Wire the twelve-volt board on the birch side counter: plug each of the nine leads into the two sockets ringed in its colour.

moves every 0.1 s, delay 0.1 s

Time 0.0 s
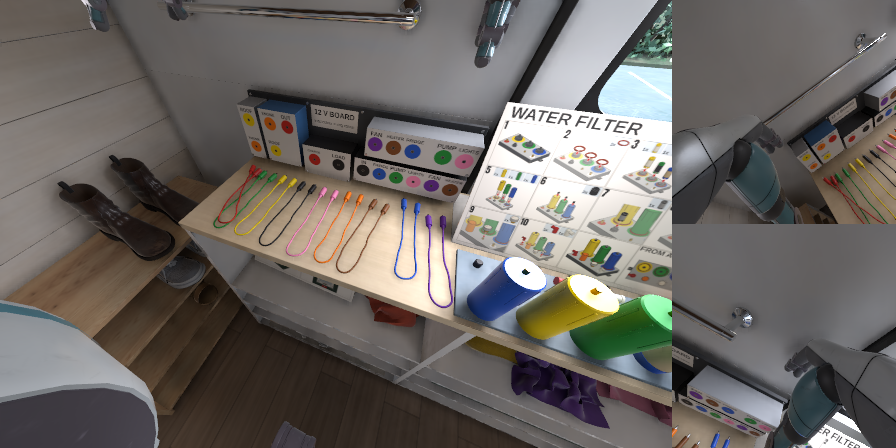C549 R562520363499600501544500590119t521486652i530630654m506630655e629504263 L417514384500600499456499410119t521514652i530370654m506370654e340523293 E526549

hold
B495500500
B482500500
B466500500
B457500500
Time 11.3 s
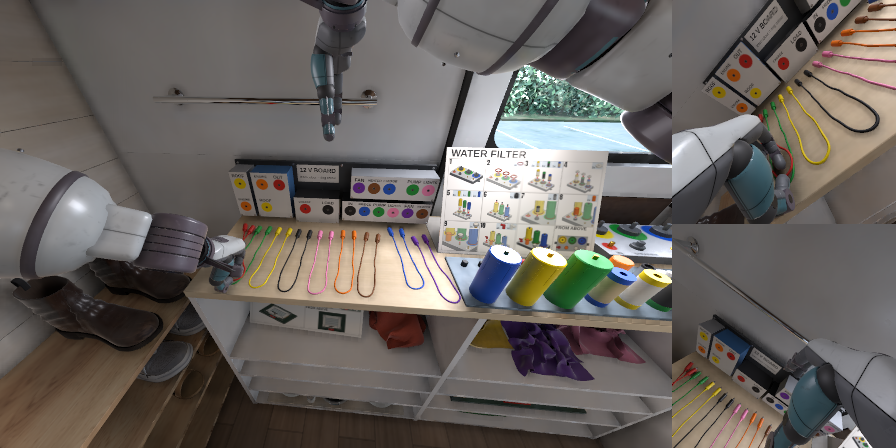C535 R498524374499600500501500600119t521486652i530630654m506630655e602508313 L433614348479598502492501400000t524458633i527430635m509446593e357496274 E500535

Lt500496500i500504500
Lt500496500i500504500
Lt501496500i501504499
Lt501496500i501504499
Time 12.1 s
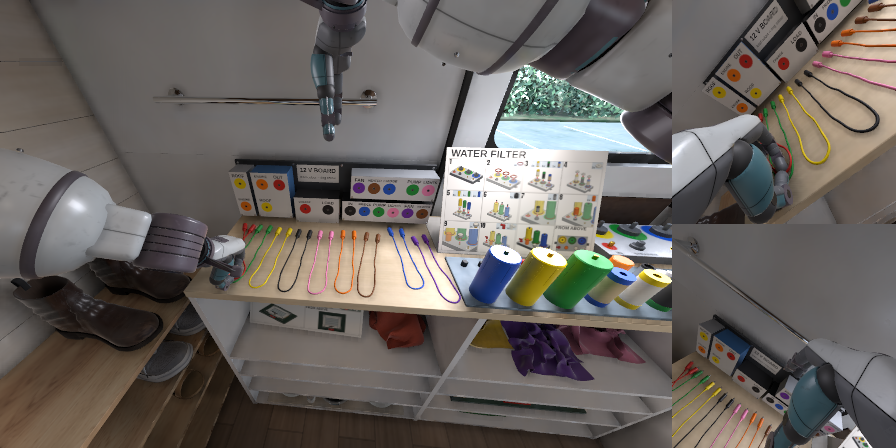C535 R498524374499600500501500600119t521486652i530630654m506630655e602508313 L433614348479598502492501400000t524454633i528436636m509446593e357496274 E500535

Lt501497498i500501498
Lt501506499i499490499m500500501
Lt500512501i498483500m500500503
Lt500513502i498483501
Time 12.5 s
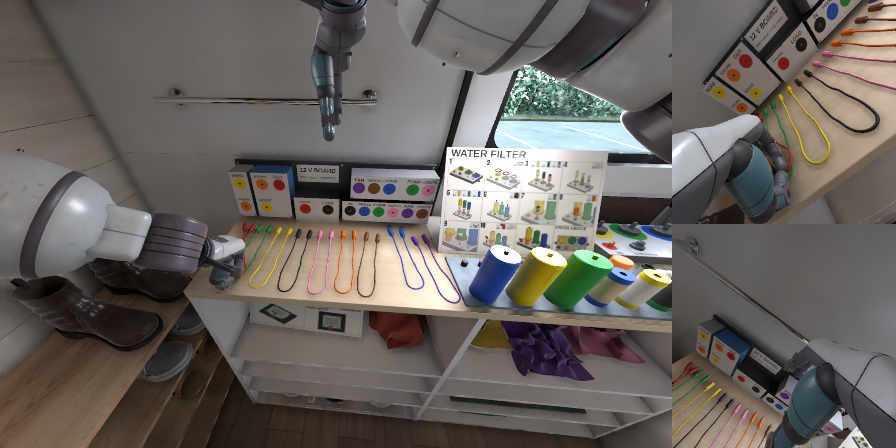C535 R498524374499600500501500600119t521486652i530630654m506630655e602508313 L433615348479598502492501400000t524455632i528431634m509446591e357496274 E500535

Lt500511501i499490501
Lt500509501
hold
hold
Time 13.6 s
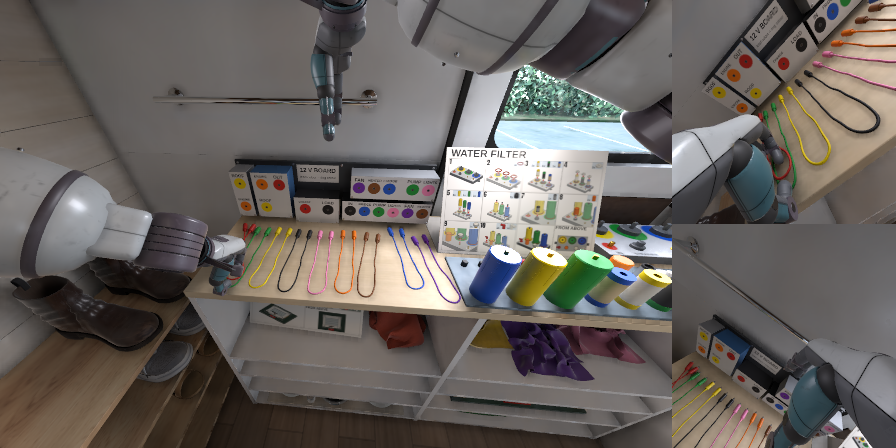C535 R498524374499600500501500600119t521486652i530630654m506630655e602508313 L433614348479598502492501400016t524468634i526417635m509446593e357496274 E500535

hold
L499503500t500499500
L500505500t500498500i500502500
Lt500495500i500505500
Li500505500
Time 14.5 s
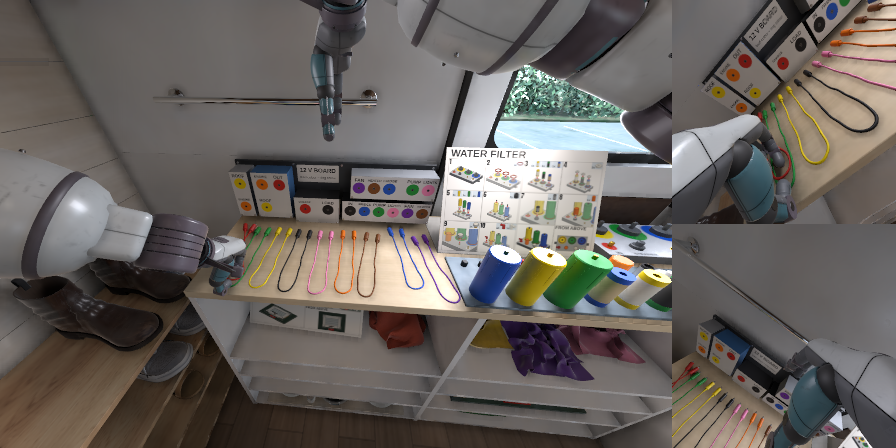C535 R498524374499600500501500600119t521486652i530630654m506630655e602509313 L433615348479598502492500400011t523467632i527425635m509446593e357496274 E500535

Li500505500
Li500505500
Li500505500
Li501505500
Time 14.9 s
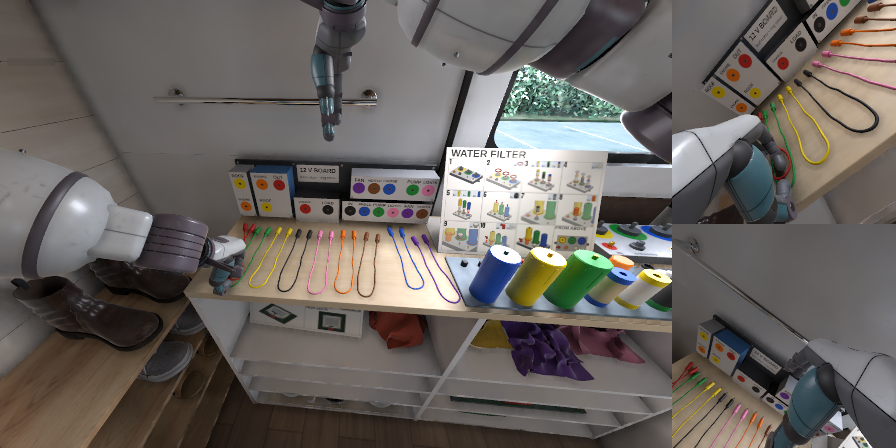C535 R498524374499600500501500600119t521486652i530630654m506630655e602509313 L433615348479598502491500400008t523467632i527431635m509446593e357496274 E500535

Li501504500
Li501504500
Li499500500
Lt501497500i500502499m500500499
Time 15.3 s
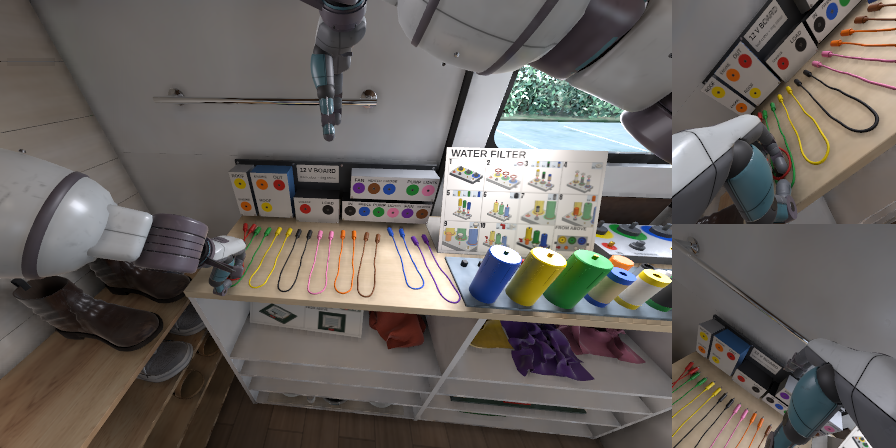C535 R498524374499600500501500600119t521486652i530630654m506630655e602508313 L433615348479598502491500400006t523467632i528436635m509446593e357496274 E500535

Lt501493499i500504497m500500496
L499503501t502490498i502508496
Lt502491498i502508496m500500496
Lt500500502i499499502m500500503
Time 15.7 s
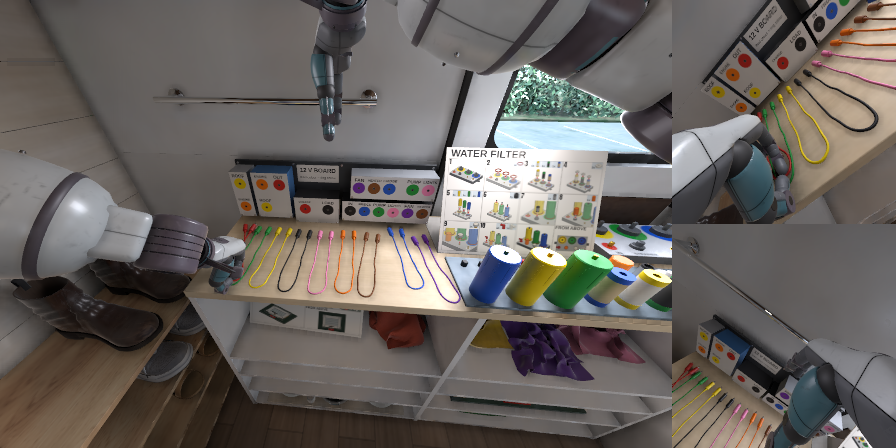C535 R498524374499600500501500600119t521486652i530630654m506630655e602508313 L433615348479598502491500400000t524460631i530442632m509446589e357496274 E500535

Lt501497501i499500501m500500502
Lt501493499i499503498m500500499
Lt501490498i501507496m500500496
Li501506496m500500496
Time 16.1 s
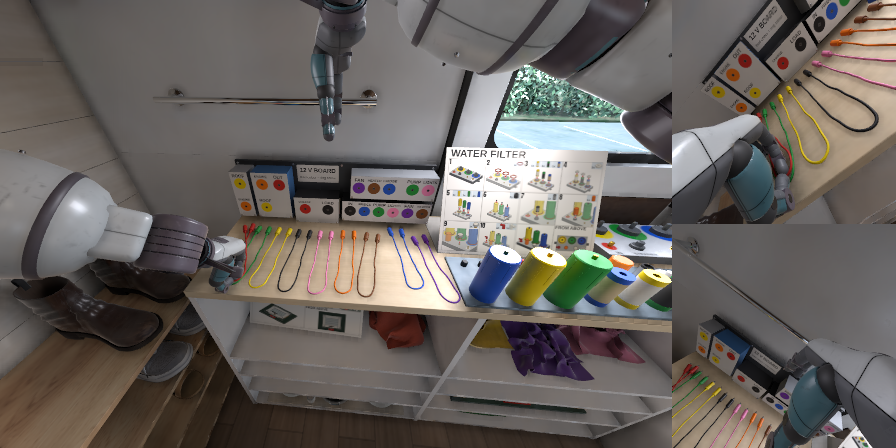C535 R498524374499600500501500600119t521486652i530630654m506630655e602509313 L433615348479598502491500400000t524459632i529441633m509446590e357496274 E500535

Lm500500496
Lt501491497m500500496
Lm500500496
L499498501m500500496
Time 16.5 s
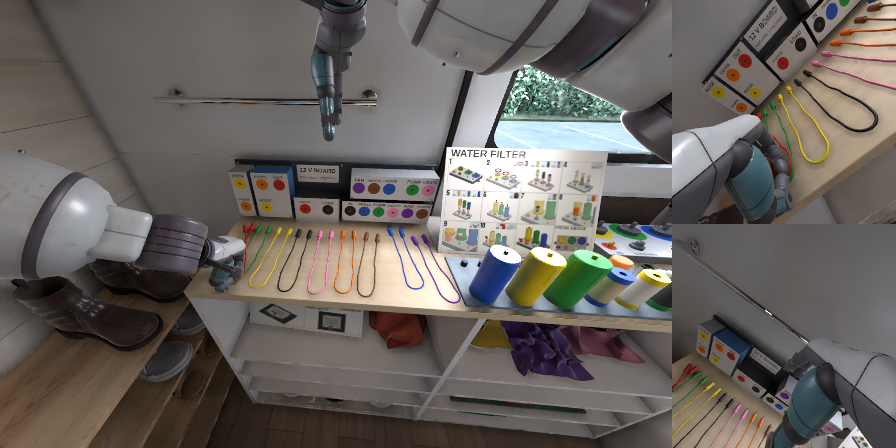C535 R498524374499600500501500600119t521486652i530630654m506630655e602509313 L433615348479598502491500400000t524458632i529441634m509446584e357496274 E500535

L499492501m500500496
L500486501
L500480501m500499498
L500473505m500499498
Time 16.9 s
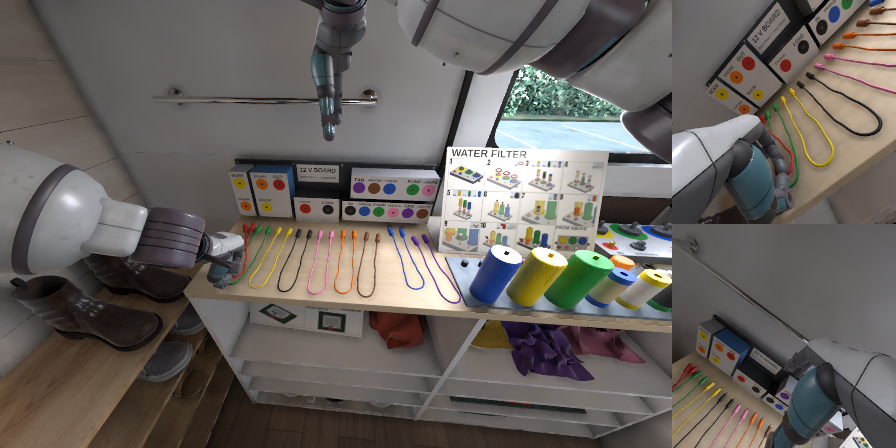C535 R498524374499600500501500600119t521486652i530630654m506630655e602508313 L433610348479598502492501400000t524458632i529441634m509445580e357494271 E500535

L499467510
L498461515
L497458518
L497456519
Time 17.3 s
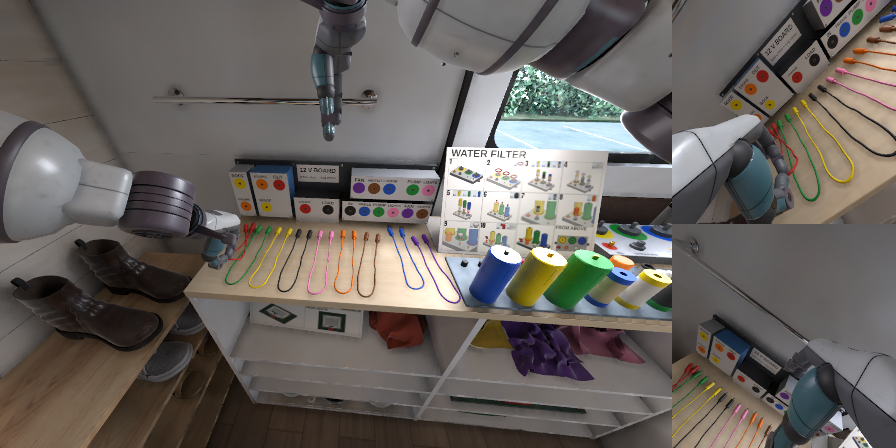C535 R498524374499600500501500600119t521486652i530630654m506630655e602508313 L432595353479598502492501400000t524457632i529441634m509445578e358486266 E500535

L498457519
L498459521
L497461524501501500500
L496465528503501500500
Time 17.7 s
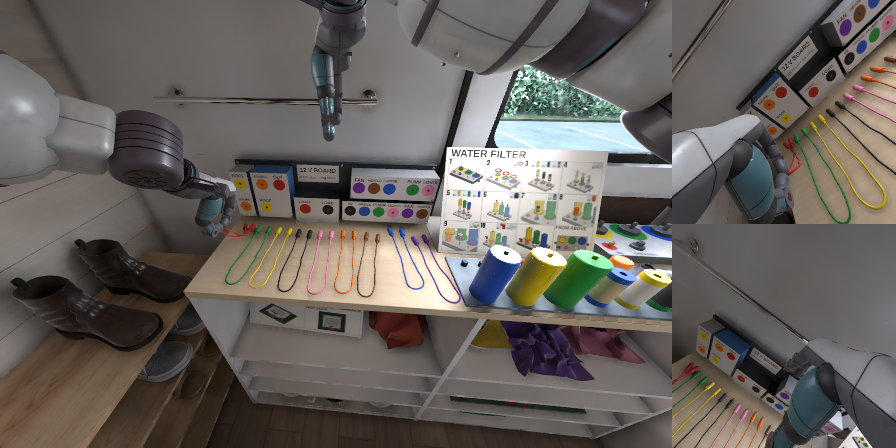C535 R498524374499600500501500600119t521486652i530630654m506630655e602508313 L431578362479598503491501400000t524457632i529440634m509445578e360478263 E500535

L495469530504500500500
L495472532504500500500
L495474533505500500500
L496476534505500499500
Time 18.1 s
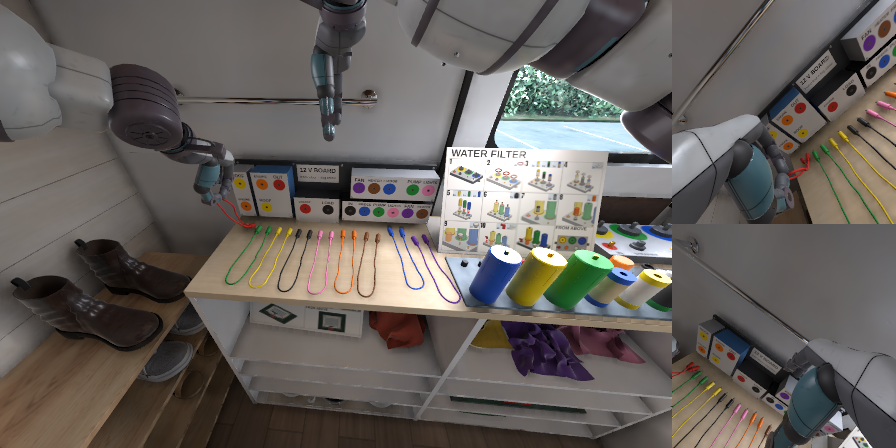C535 R498524374499600500501500600119t521486652i530630654m506630655e602508313 L429567373480598507491505401000t524457632i529440634m509445578e363476263 E500535

L495477533505500499500
L496476527505500500500
L497474520504500500500e503498502
L499472512503500500500
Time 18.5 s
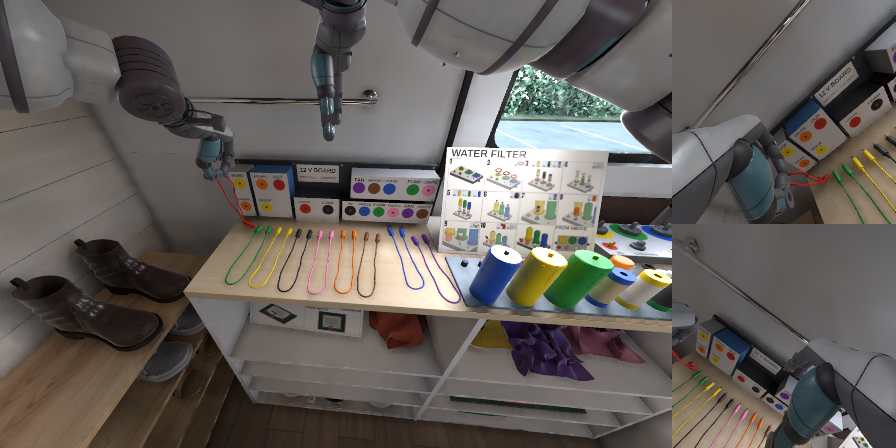C535 R498524374499600500501500600119t521486652i530630654m506630655e602508313 L428556387480597514491512401000t524457632i529440634m509445578e366474266 E500535

L499474506
L500478502
L500485500
L500492500
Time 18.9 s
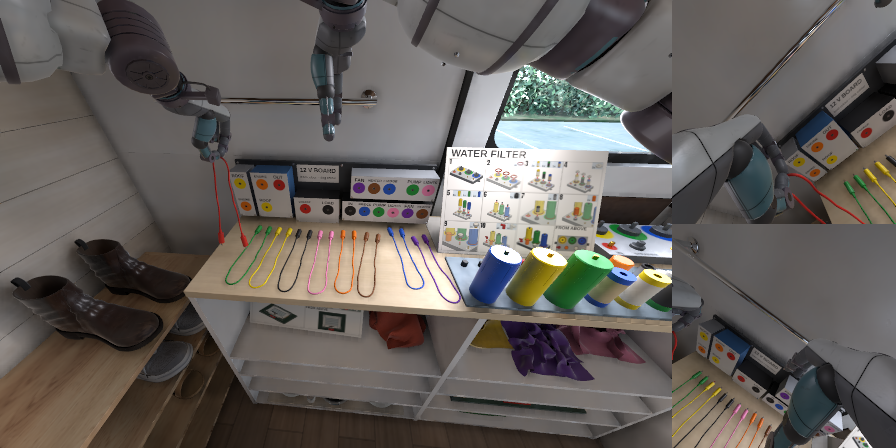C535 R498524374499600500501500600119t521486652i530630654m506630655e602508313 L428547388481597515491513401000t524457632i529440634m509445578e367472265 E500535

hold
L499500500
hold
hold
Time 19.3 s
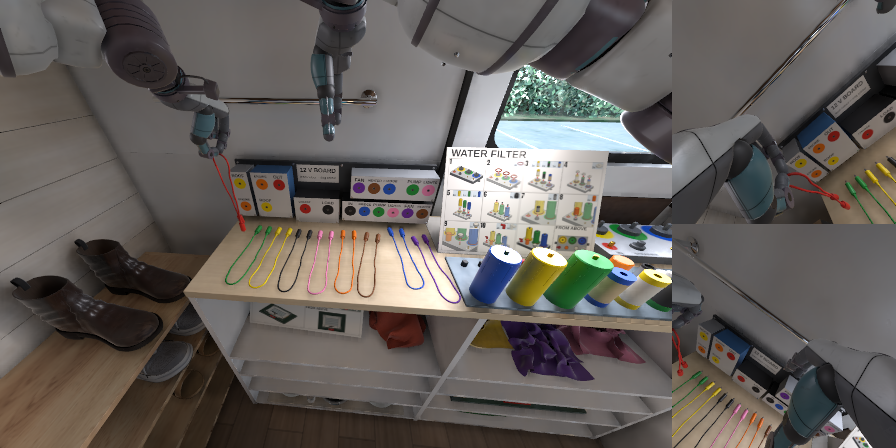C535 R498524374499600500501500600119t521486652i530630654m506630655e602508313 L428547388480597515491513401000t524457632i529440634m509445578e367471264 E500535

hold
hold
hold
hold
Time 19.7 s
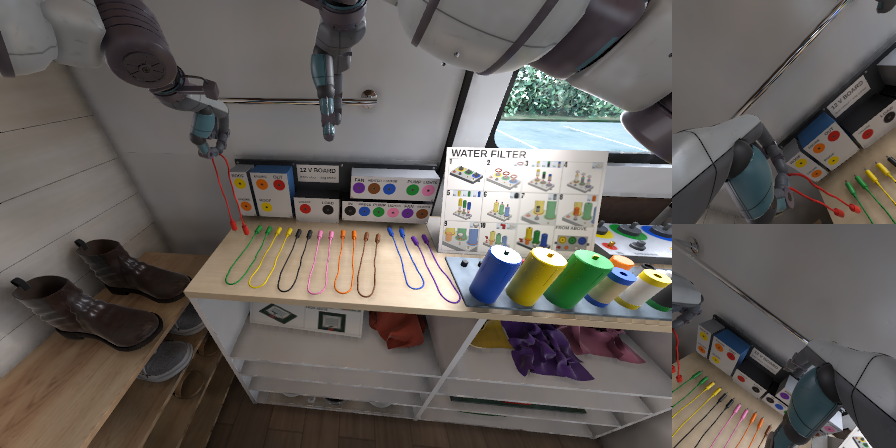C535 R498524374499600500501500600119t521486652i530630654m506630655e602508313 L428547388480597515491513401000t524457632i529440634m509445578e367471264 E500535

hold
hold
hold
hold
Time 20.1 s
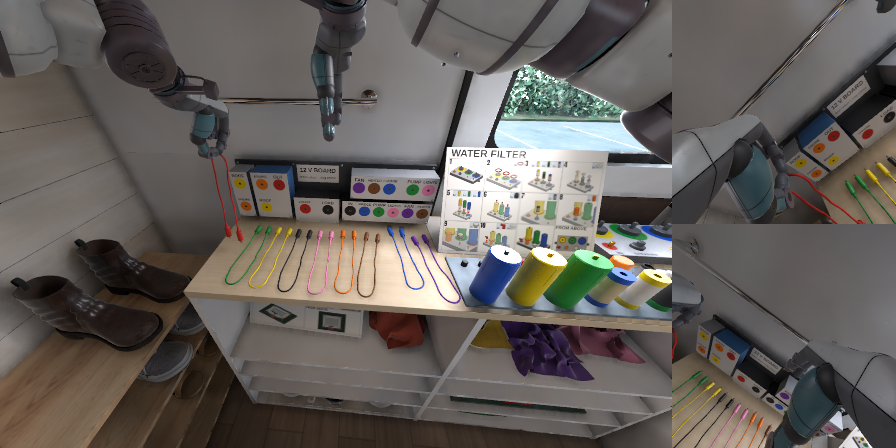C535 R498524374499600500501500600119t521486652i530630654m506630655e602508313 L428547388480597515491513401000t524457632i529440634m509445578e367471264 E500535

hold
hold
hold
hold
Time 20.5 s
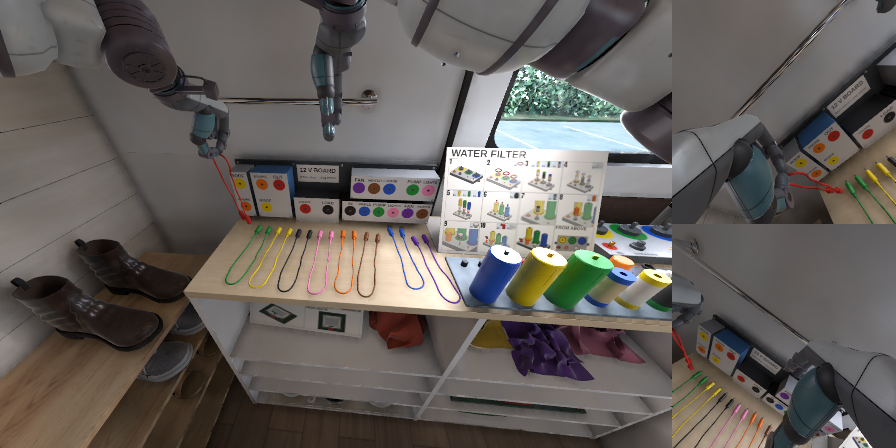C535 R498524374499600500501500600119t521486652i530630654m506630655e602508313 L428547388480597515491513401000t524457632i529440634m509445578e367471264 E500535

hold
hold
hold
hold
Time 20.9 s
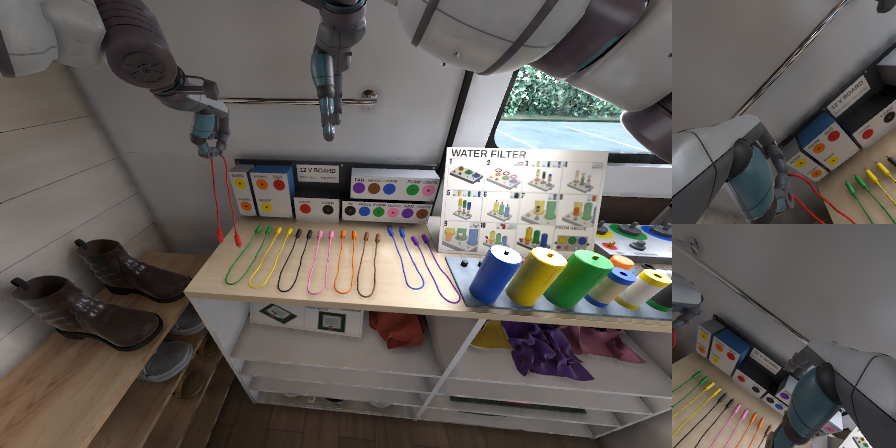C535 R498524374499600500501500600119t521486652i530630654m506630655e602508313 L428547388480597515491513401000t524457632i529440634m509445578e367471264 E500535

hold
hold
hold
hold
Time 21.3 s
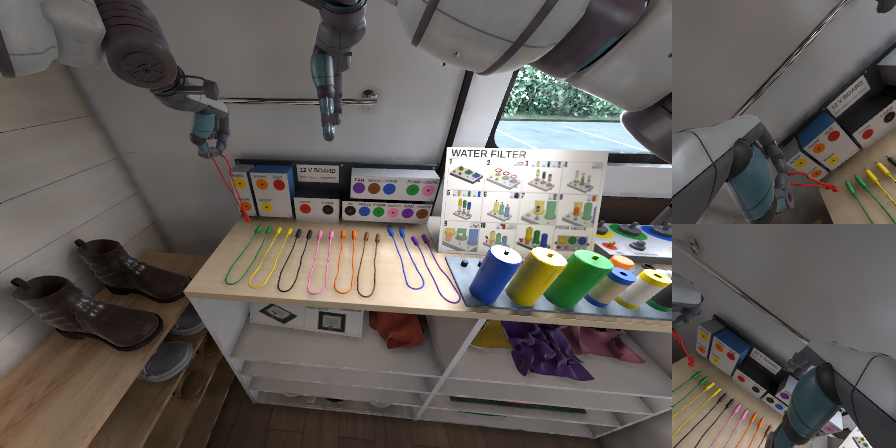C535 R498524374499600500501500600119t521486652i530630654m506630655e602508313 L428547388480597515491513401000t524457632i529440634m509445578e367471264 E500535

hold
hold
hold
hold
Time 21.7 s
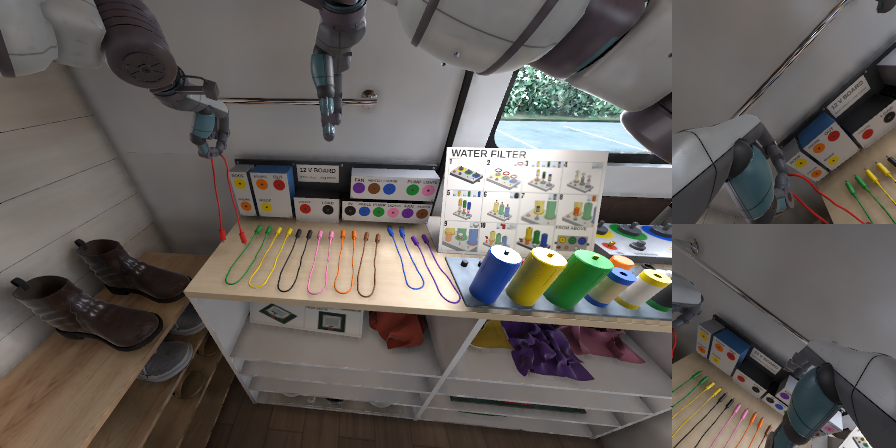C535 R498524374499600500501500600119t521486652i530630654m506630655e602508313 L428547388480597515491513401000t524457632i529440634m509445578e367471264 E500535

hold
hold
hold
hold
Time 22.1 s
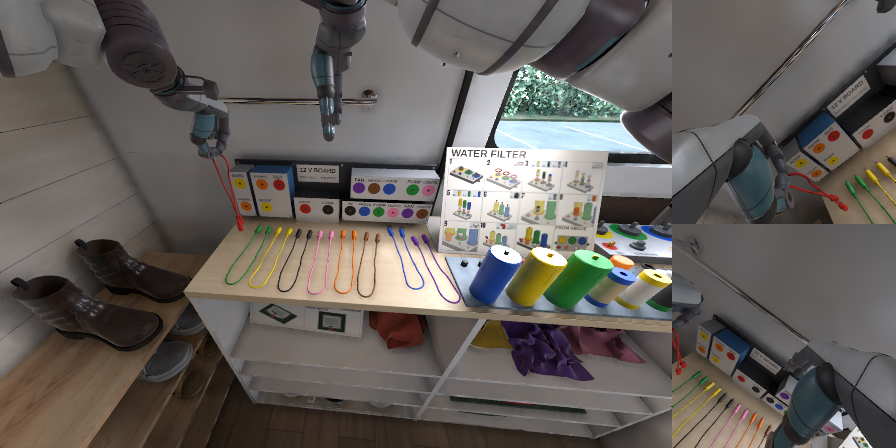C535 R498524374499600500501500600119t521486652i530630654m506630655e602508313 L428547388480597515491513401000t524457632i529440634m509445578e367471264 E500535

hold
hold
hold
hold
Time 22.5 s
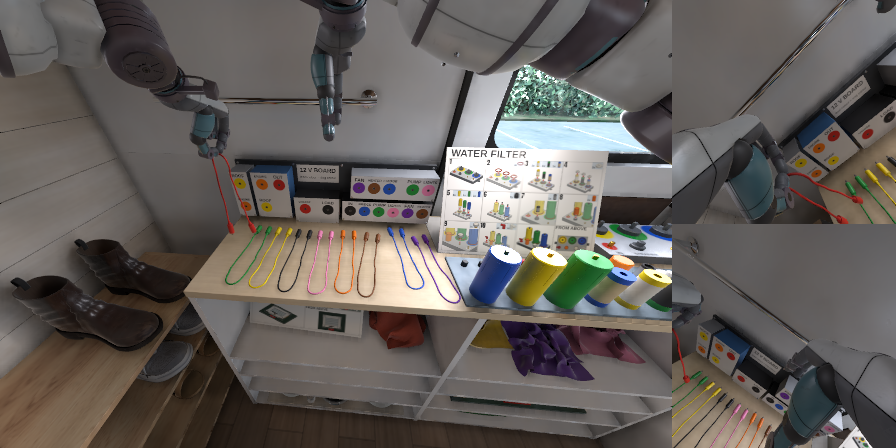C535 R498524374499600500501500600119t521486652i530630654m506630655e602508313 L428547388480597515491513401000t524457632i529440634m509445578e367471264 E500535

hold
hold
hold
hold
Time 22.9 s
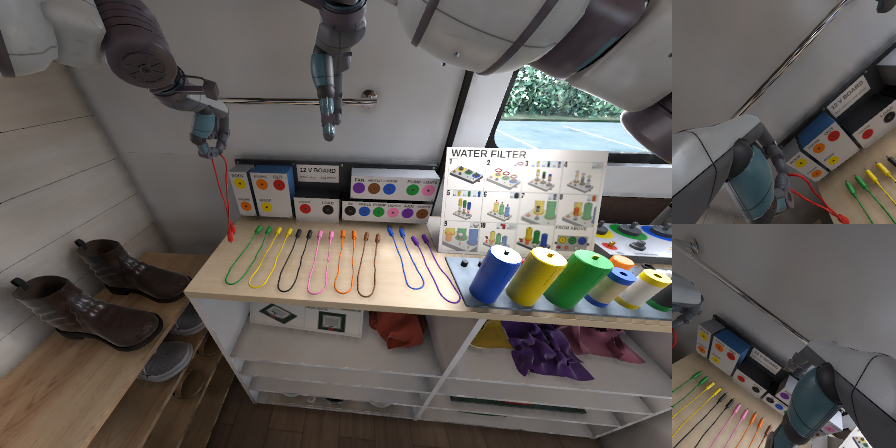C535 R498524374499600500501500600119t521486652i530630654m506630655e602508313 L428547388480597515491513401000t524457632i529440634m509445578e367471264 E500535

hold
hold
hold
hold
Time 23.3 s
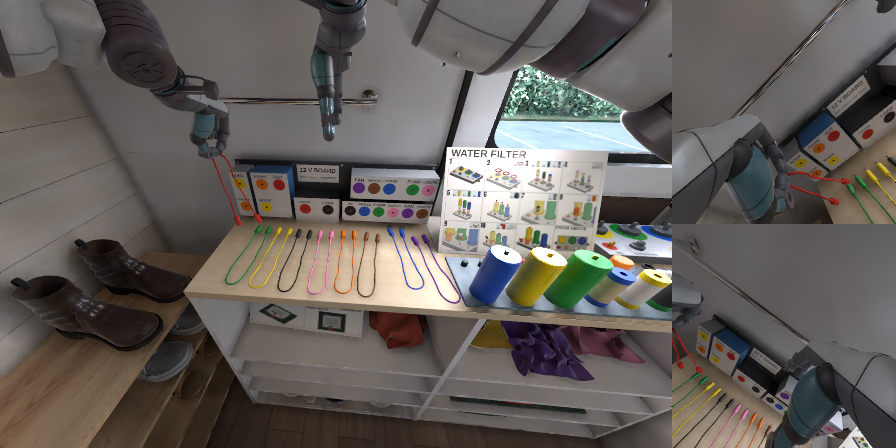C535 R498524374499600500501500600119t521486652i530630654m506630655e602508313 L428547388480597515491513401000t524457632i529440634m509445578e367471264 E500535

L500500501502500500500
L500500503504501500500
L499500507504501500500
L499500510504501499500
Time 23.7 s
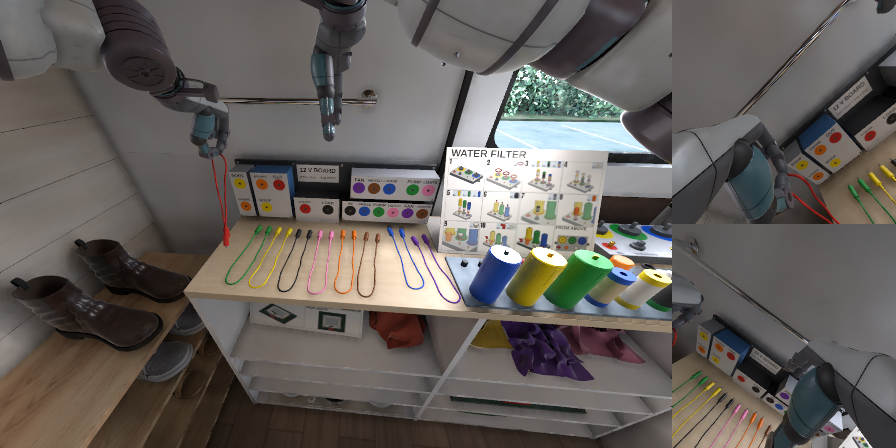C535 R498524374499600500501500600119t521486652i530630654m506630655e602508313 L427546389480596518490517402000t524457632i529440634m509445578e366472264 E500535

L499500513505501499500
L498500514505501500500
L498500513505500500500
L499500513505500500500
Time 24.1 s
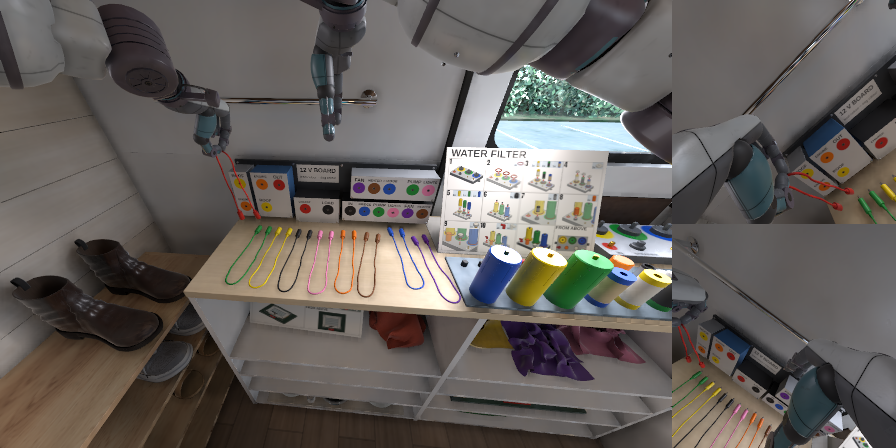C535 R498524374499600500501500600119t521486652i530630654m506630655e602508313 L427546395481595525489523403000t524457632i529440634m509445578e366474266 E500535

L499500513505501500500
L498499513505501500500
L498500512505501500500
L498500510505501500500
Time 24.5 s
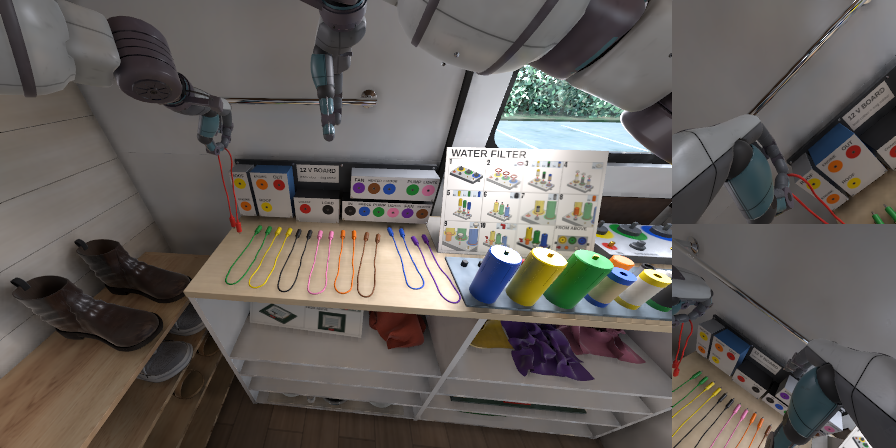C535 R498524374499600500501500600119t521486652i530630654m506630655e602508313 L426546400482593531489529405000t524457632i529440634m509445578e366475268 E500535

L499500507505501499500
L500499503505501499500
L500500500505501500500
L499501499505501500500
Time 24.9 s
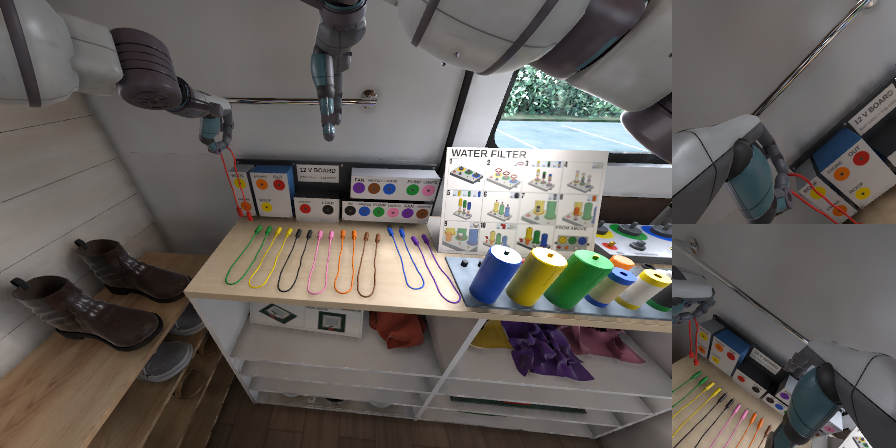C535 R498524374499600500501500600119t521486652i530630654m506630655e602508313 L426546403483591538487536408000t524457632i529440634m509445578e364478268 E500535

L500506499
L500513500
L500520500
L499523499499499500500
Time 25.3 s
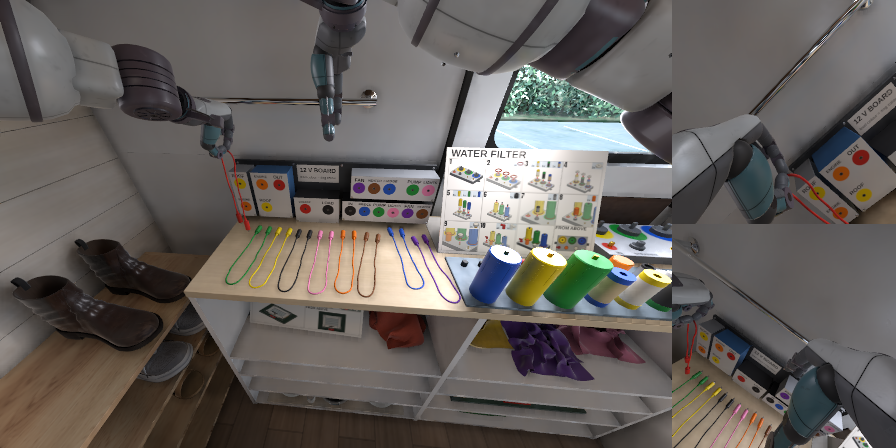C535 R498524374499600500501500600119t521486652i530630654m506630655e602508313 L426551403483590540487539409000t524457632i529440634m509445578e362481269 E500535

L499521492495500500500
L498517485491500501500
L498513479488500501500
L497514476486500501500
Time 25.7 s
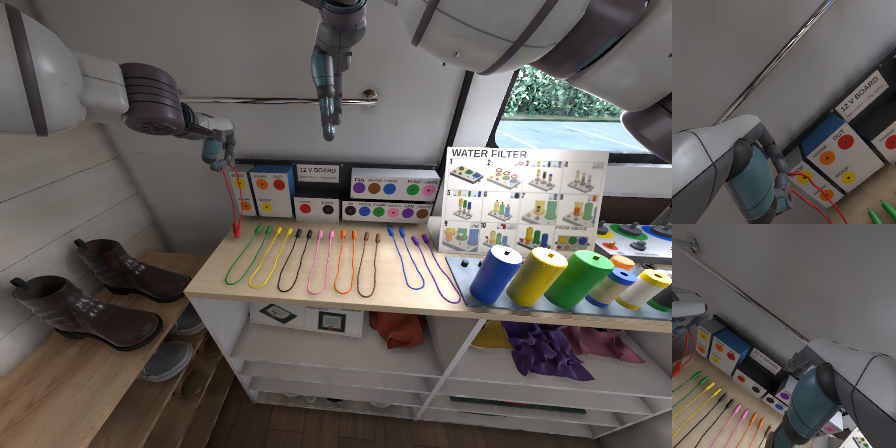C535 R498524374499600500501500600119t521486652i530630654m506630655e602508313 L425558399482593533487531406000t524457632i529440634m509445578e362482269 E500535

L497517473486500501500
L496521469488500501500
L495524466490500501500
L494526465491500501500
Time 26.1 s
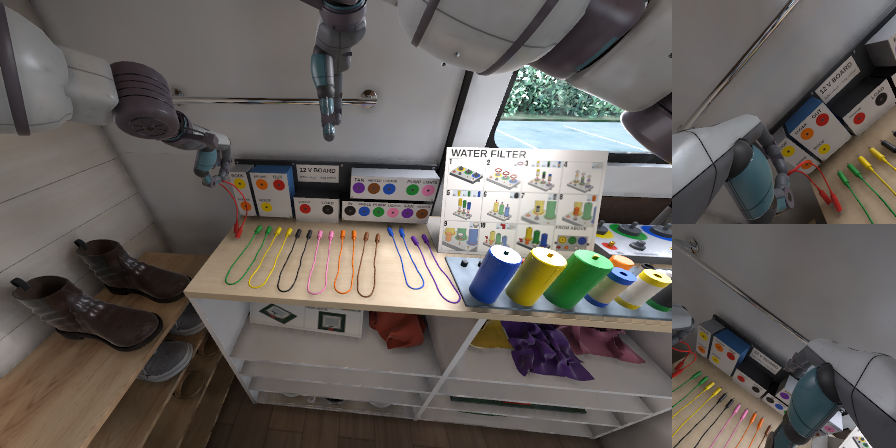C535 R498524374499600500501500600119t521486652i530630654m506630655e602508313 L423567384481597515486513402000t524457632i529440634m509445578e361479265 E500535

L495528464492500501500
L496528465493500501500
L496530467494500501500
L496533469495500500500
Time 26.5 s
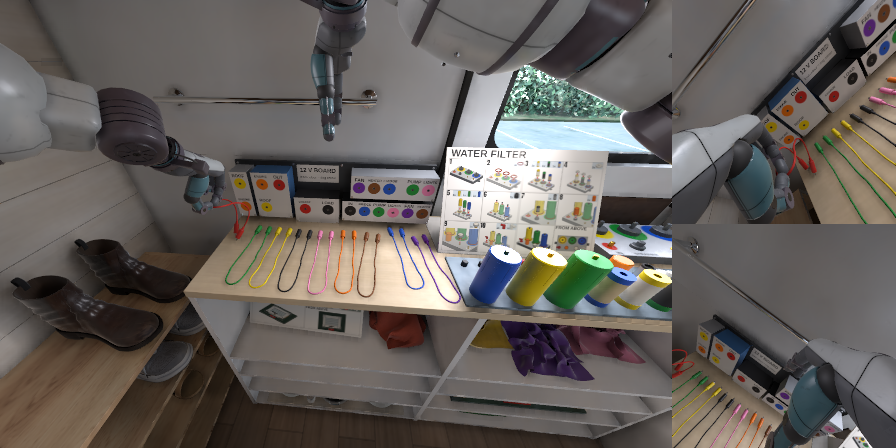C535 R498524374499600500501500600119t521486652i530630654m506630655e602508313 L422576371480598507486504401000t524457632i529440634m509445578e358481261 E500535

L496536470
L496538472498500500500
L496538473
L497537475
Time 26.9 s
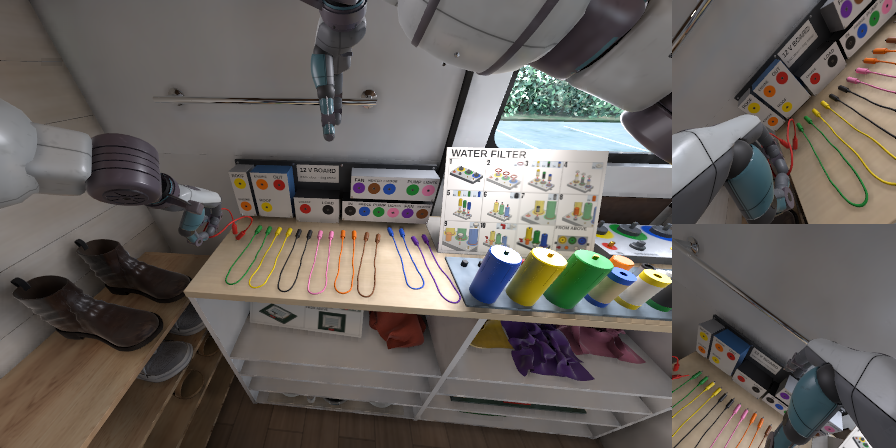C535 R498524374499600500501500600119t521486652i530630654m506630655e602508313 L420593358479598503486500401000t524457632i529440634m509445578e351489258 E500535

L497535476
L497533479
L497529482
L498525485
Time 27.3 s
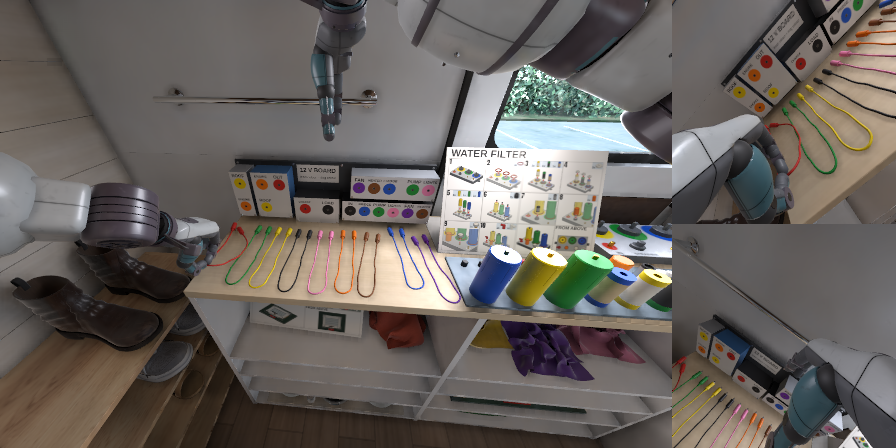C535 R498524374499600500501500600119t521486652i530630654m506630655e602508313 L419605350479598503486500401000t524457632i529440634m509445578e347496257 E500535

L499518490
L500512493
hold
L500502499
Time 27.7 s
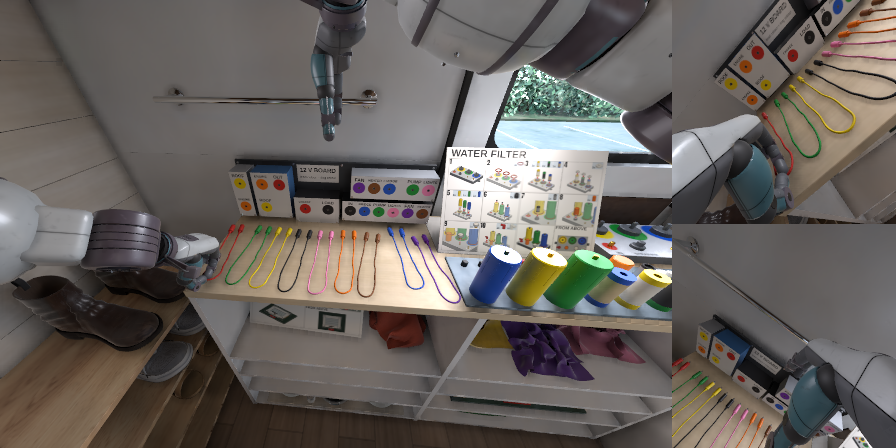C535 R498524374499600500501500600119t521486652i530630654m506630655e602508313 L418612346479598503486500401000t524457632i529440634m509445578e345501257 E500535

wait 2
L500495503500499500500
L500488506
L501480511
L502473515500499500500
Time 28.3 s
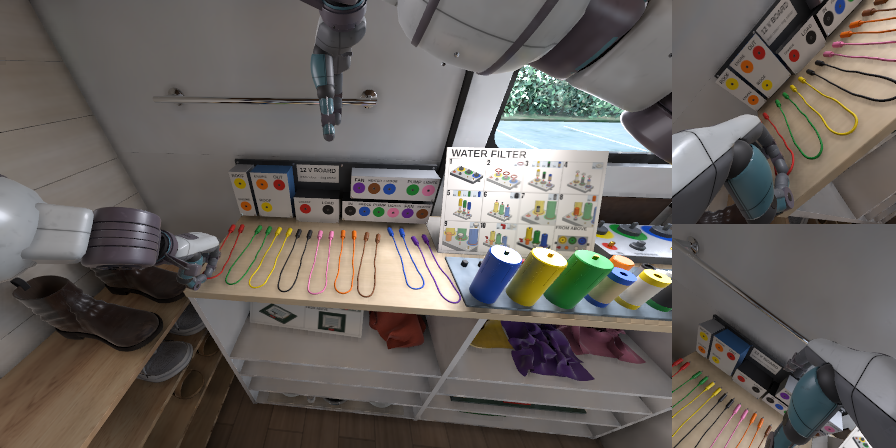C535 R498524374499600500501500600119t521486652i530630654m506630655e602508313 L418609347480598503487500401000t524457632i529440634m509445578e346499257 E500535

L503467519
L503464520500498500500
L502462521
L502461522500498500500
